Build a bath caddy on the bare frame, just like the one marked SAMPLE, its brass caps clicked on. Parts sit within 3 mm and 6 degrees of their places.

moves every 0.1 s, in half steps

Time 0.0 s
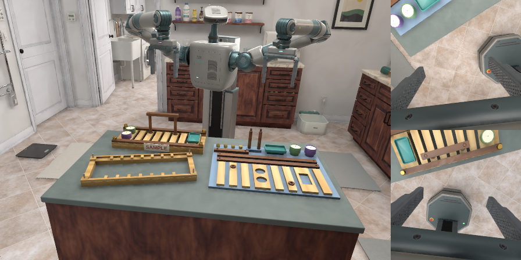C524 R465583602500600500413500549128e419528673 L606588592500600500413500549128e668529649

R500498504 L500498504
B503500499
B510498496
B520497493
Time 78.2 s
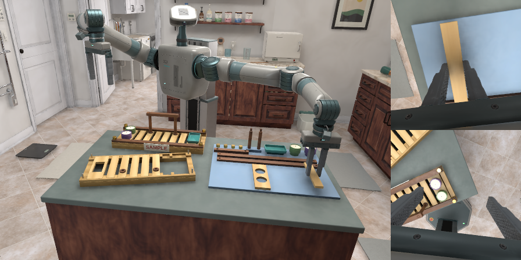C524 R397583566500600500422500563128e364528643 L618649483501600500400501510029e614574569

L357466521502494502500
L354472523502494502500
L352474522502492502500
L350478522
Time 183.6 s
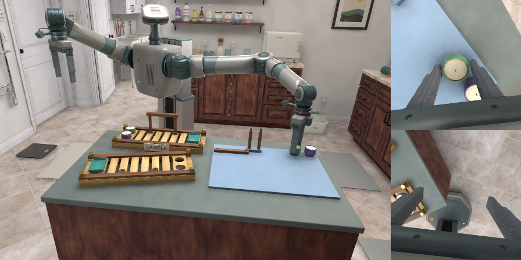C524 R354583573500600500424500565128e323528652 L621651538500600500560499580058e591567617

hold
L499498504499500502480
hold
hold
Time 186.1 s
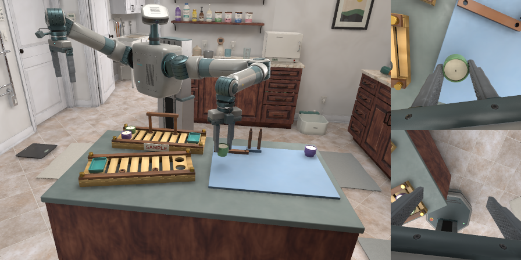C524 R354583573500600500424500565128e323528652 L531638509500600500593500536048e579568582

L353502455499526502500
L352506457500526500500
L354510458500526500500
L362514458500526500500
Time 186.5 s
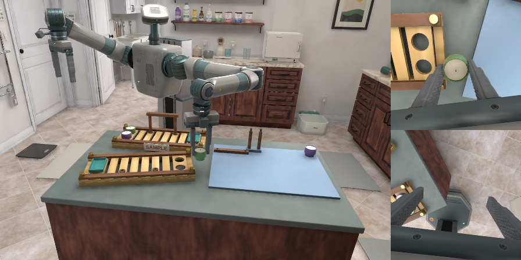C524 R354583573500600500424500565128e323527652 L508639501500600501597500522048e568574565

L373518462499524502500
L400524472497518501500
L428526480
L459520489
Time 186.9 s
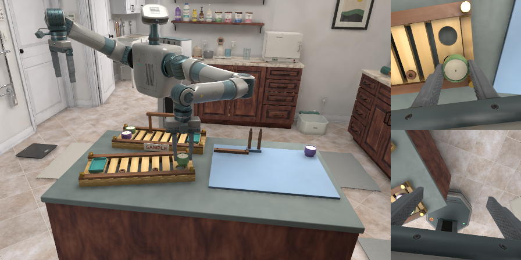C524 R354583573500600500424500565128e323527652 L492644496500600500599500513048e557580554

hold
hold
L499498504
hold
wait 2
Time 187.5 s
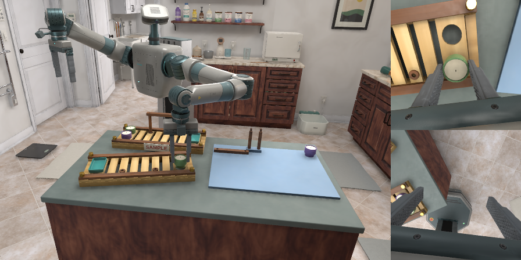C524 R354583573500600500424500566128e323527652 L491645496500600500599500513048e555581553

L499498502
L499502502
L499506502
L501508503
L501510503
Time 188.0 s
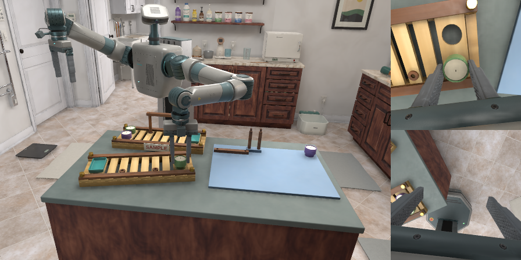C524 R354583573500600500424500565128e323527652 L491646496500600500599500513048e555581553

L501510503
L499512502500500500500
L499512502
L499512502
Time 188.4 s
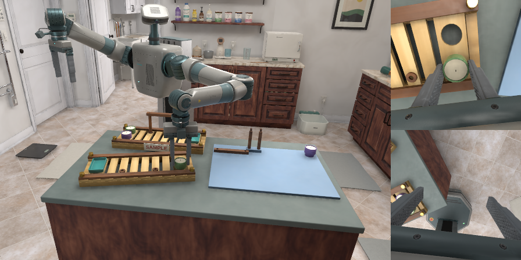C524 R354583573500600500424500565128e323527652 L491648496500600500599500513048e555581553

L499508504
L501504504
hold
hold
hold
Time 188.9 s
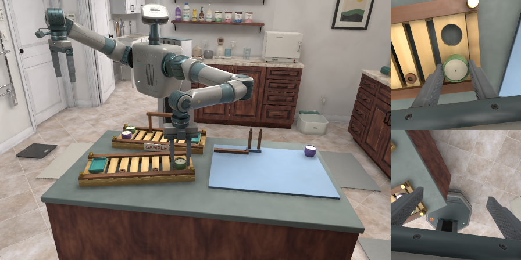C524 R354583573500600500424500565128e323527652 L491649496500600500599500513048e555582553

L499500502500500500510
L499500502500500500508
hold
hold
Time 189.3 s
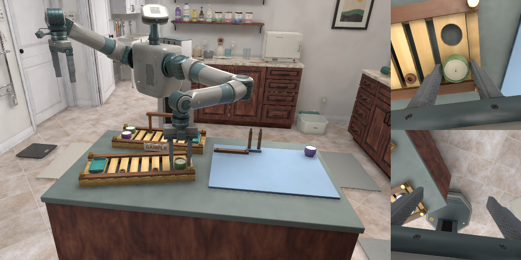C524 R354583573500600500424500565128e323527652 L491650496500600500599500513056e555582553

L501486504
L501464504
L512440507500498500500
L536420513500494500500
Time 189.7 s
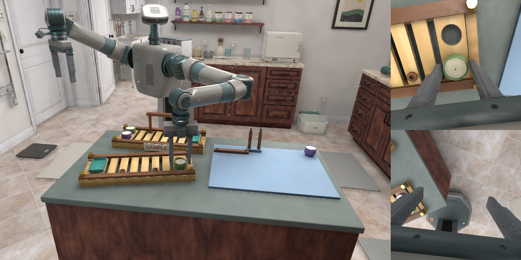C524 R354583573500600500424500565128e323527652 L491647496500600500599500513056e555581553

L569418521500486500500
L604430531500478500500
L627450538500474500500
L640466542500470500500e577464586
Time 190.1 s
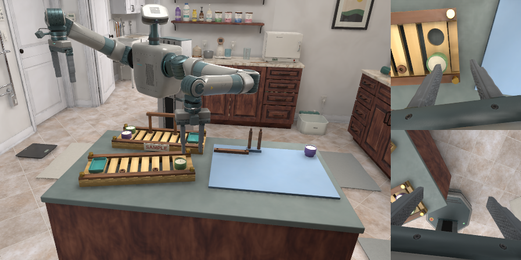C524 R354583573500600500424500565128e323527652 L505635499500600500597500522056e564576561

L644476544500470500500
L646482544500468500500
L646488544500468500500
L647490545501468498500
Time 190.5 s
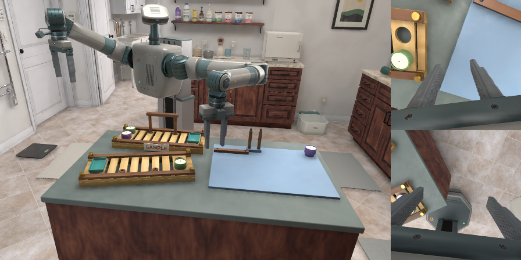C524 R354583573500600500424500565128e323528652 L525632505500600500593500537056e576570577

L647492545501470498500e548476590
L647494545500470500500e541480585
L646496544500470500500
L647500545500468500500
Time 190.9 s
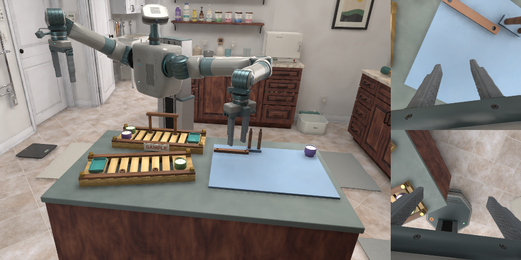C524 R354583573500600500424500565128e323528652 L551631512500600500584500554056e584566592

L647500545501468498500
L648502543501470498500
L648504543501470498500
L648504543500470500500
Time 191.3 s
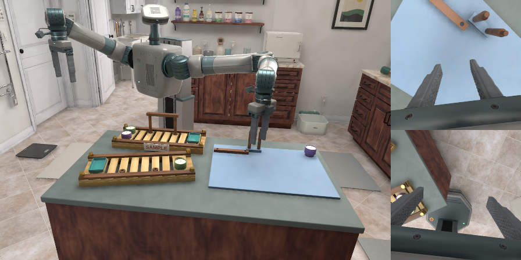C524 R354583573500600500424500565128e323528652 L575632519500600500574500567056e587563603

L647506545500468500500e513502547
L646508544498468499500e511506534
L646510544499470497500e508508524
L646512544499470497500e507512517
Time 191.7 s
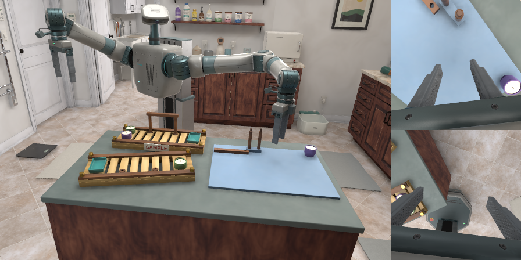C524 R354583573500600500424500565128e323528652 L598633525499600500561501579056e589563610

L646516544501470498500e503514503
L646518544501468498500
L642524543501470498500
L632526540499472497500
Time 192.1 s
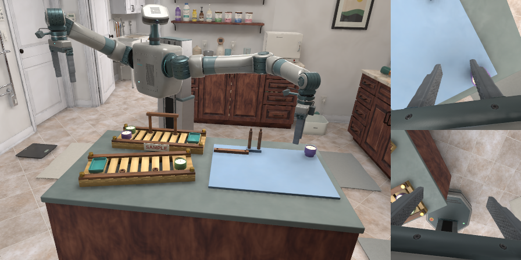C524 R354583573500600500424500565128e323528652 L621637532499600500547500588056e590566611

L611530534499476497500
L582532526
L553528517
L526518510501496496500
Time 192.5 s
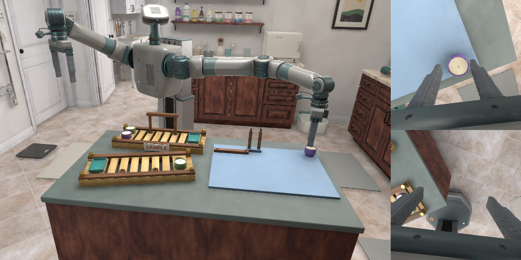C524 R354583573500600500424500565128e323528652 L637642536499600500537501593056e589570607

hold
L503500503
hold
hold
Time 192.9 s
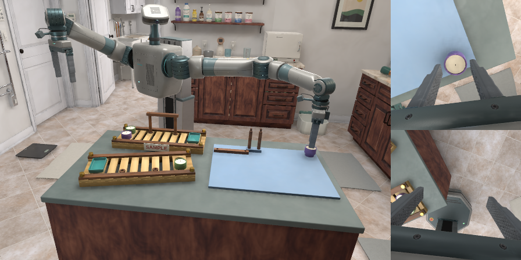C524 R354583573500600500424500565128e323528652 L638643537500600501537499593056e589570606

L499514502
L499528502
L499540502
L499542502
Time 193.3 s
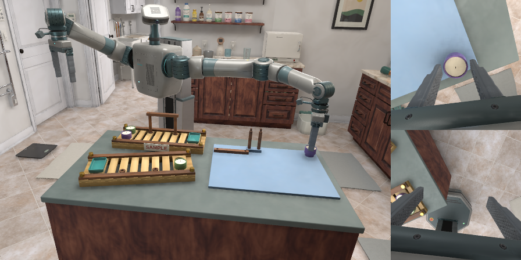C524 R354583573500600500424500565128e323528652 L638648537500600501537499593056e589572606

L499532502
L499518502
hold
hold
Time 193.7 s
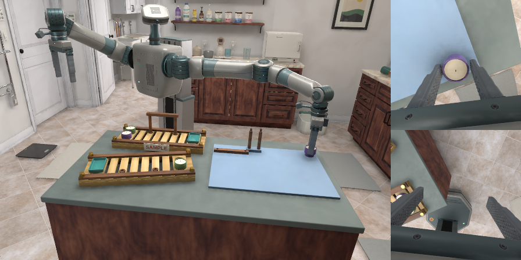C524 R354583573500600500424500565128e323528652 L638651536500600501537499593056e589574606

hold
L499498504497500501481
hold
hold
L499498502500500500500
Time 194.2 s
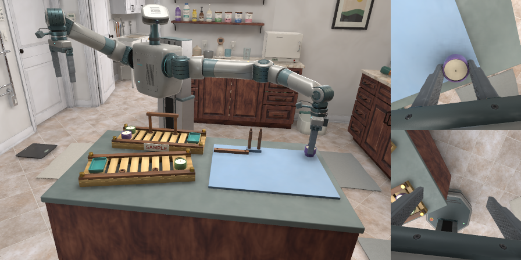C524 R354583573500600500424500565128e323528652 L638651537500600500537500593048e589574606

L495490502
L487474500
L465460498500506500500
L431452492500514500500
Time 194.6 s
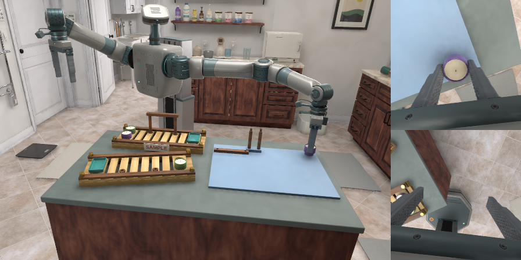C524 R354583573500600500424500565128e323528652 L637649536500600500537500593048e590573607

L398452487500522500500
L375456482500526500500
L363464480499528502500
L358470480499530502500
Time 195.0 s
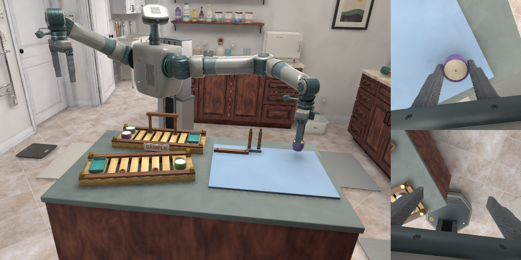C524 R354583573500600500424500565128e323528652 L622642534501600500547499588048e591567614

L354474479501530503500
L354478479501530503500
L354480479501530503500
L354482479499530502500
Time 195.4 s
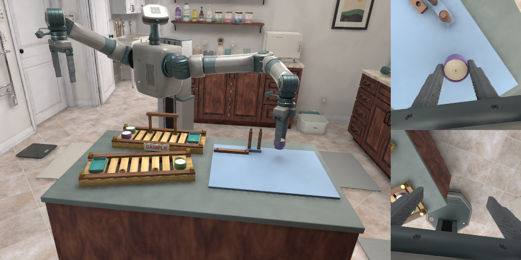C524 R354583573500600500424500565128e323528652 L596638529501600500562499578048e590564614

L354484479499530502500
L353486478501530503500
L353488478501530503500
L353488478501530503500
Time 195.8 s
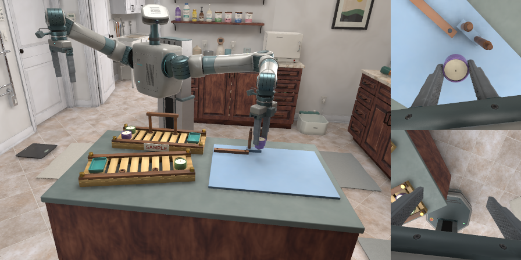C524 R354583573500600500424500565128e323528652 L576636526501600500573499569048e589563609

L354490479499530502500
L354492479499532502500e479516429
L354494479499530502500e476524421
L355494477499530502500
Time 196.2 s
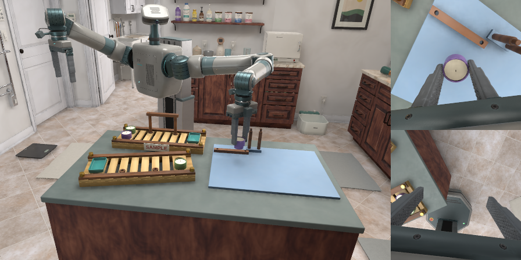C524 R354583573500600500424500565128e323528652 L550635522501600500585499553048e586565599

L355496477499530502500
L354498479499530502500
L354502481502530501500
L356504480500530500500
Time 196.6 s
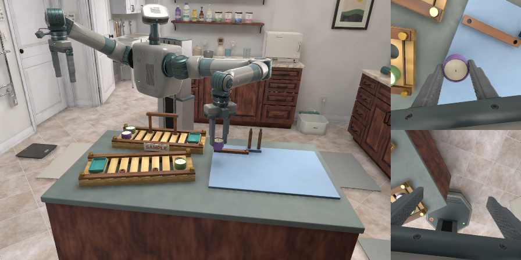C524 R354583573500600500424500565128e323527652 L527635518500600500592500539048e580568584

L356508480500530500500
L357512478499530502500
L361518479499530502500
L370526483499528502500
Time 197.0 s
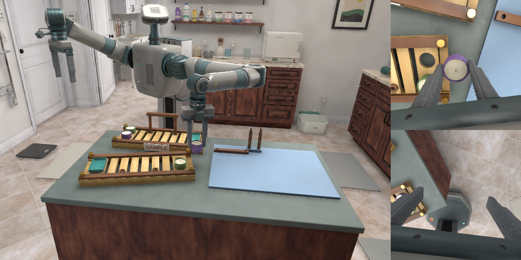C524 R354583573500600500424500565128e323527652 L507637514500600500597500525048e570573568

L394532487500522500500
L424536492500514500500
L455532496499508502500
hold
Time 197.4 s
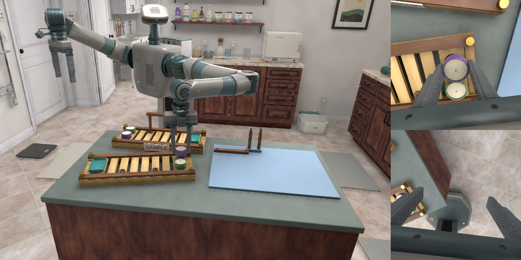C524 R354583573500600500424500565128e323527652 L490643511501600501599499513048e561578558

hold
hold
hold
hold
L499498502
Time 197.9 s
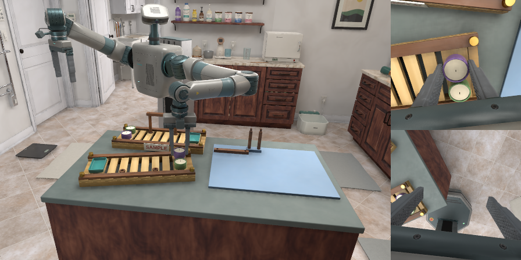C524 R354583573500600500424500565128e323527652 L489645511500600500599500512048e561578558

L500500500
L500502500
L500506500
L499508502
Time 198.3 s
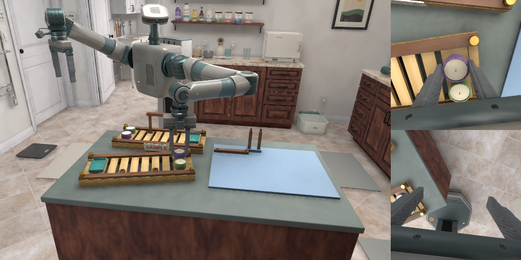C524 R354583573500600500424500565128e323527652 L489645511500600500599500512048e561578558

L499510502
L499510502
L499510502
L501512503
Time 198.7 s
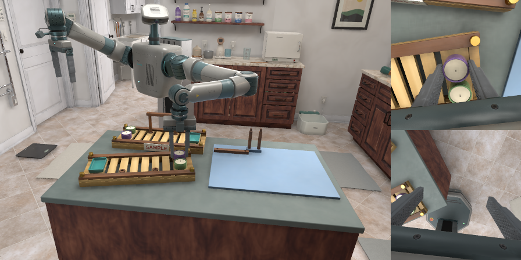C524 R354583573500600500424500565128e323527652 L489648511500600500599500512048e561578558

L501512504
L501510504
hold
hold
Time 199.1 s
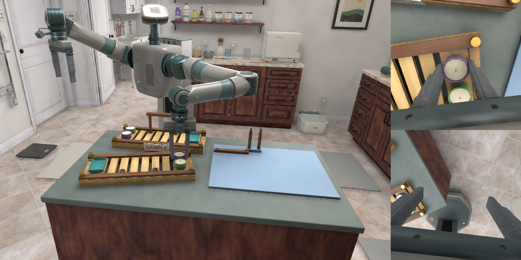C524 R354583573500600500424500565128e323527652 L489649511500600500599500512048e561579558

L499500502
hold
L499498502
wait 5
L499498502500500500510
L499498502500500500508
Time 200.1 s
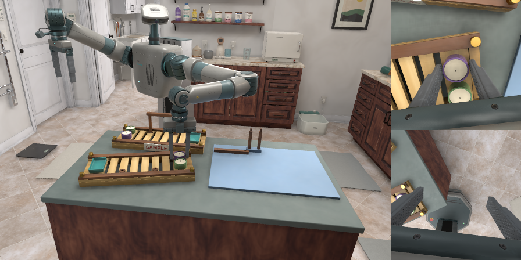C524 R354583573500600500424500565128e323527652 L489649511500600500599500512058e561579558

L501494503
L501476504
L502452505
L516424510498498499500
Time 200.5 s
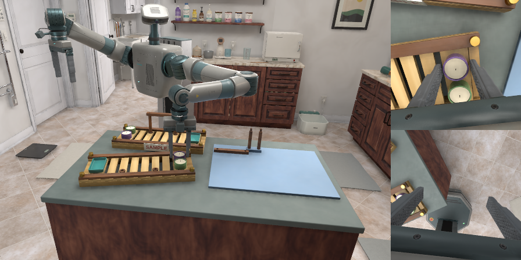C524 R354583573500600500424500565128e323527652 L489647511500600500599500512056e561578558

L536404517500496500485
L568404531500492500500
L595414543500490500485
L617430553500488500500
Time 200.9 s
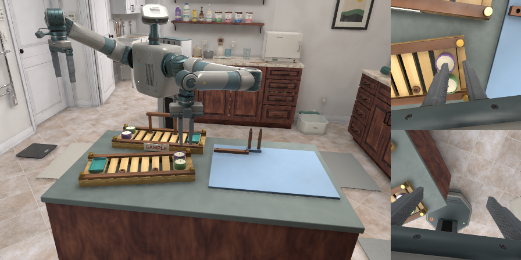C524 R354583573500600500424500565128e323527652 L496634514500600500599500515028e567574564

L626442557500486500500
L632452559501486498500e571470609
L632460559501486498500
L633466561503486499500
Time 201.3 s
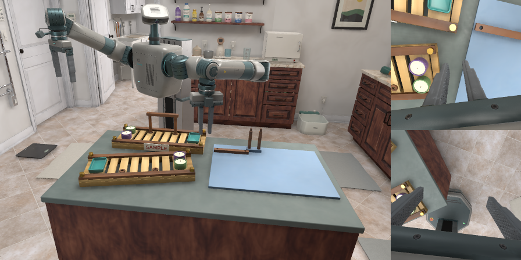C524 R354583573500600500424500565128e323527652 L518624523500600499597500523026e579568582

L635472562502486501500
L637476562500486500500
L638480561500486500500e539480621
L638486561501486498500e533492614
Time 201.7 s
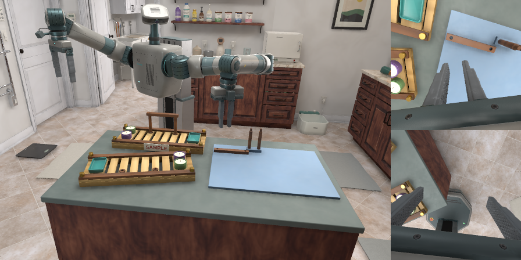C524 R354583573500600500424500565128e323527652 L540620532499600499595501531026e587564603

L636492560501486498500
L630500558501488498500
L619510554501488498500
L593518542
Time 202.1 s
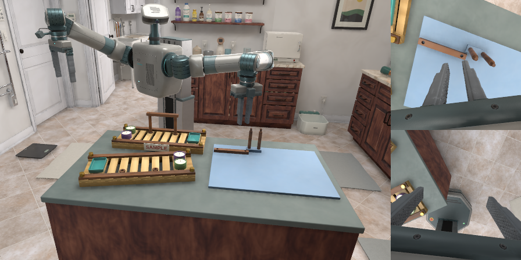C524 R354583573500600500424500565128e323527652 L559620540500600500593500537026e591564620

L563524531500494500500
L536520517
hold
hold
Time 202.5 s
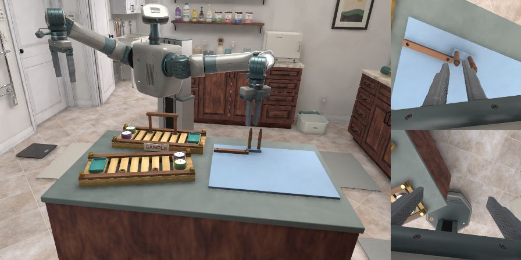C524 R354583573500600500424500565128e323527652 L569624544499600500592501540026e592564626

hold
hold
L499514504
L499530504
L499548502e501518496
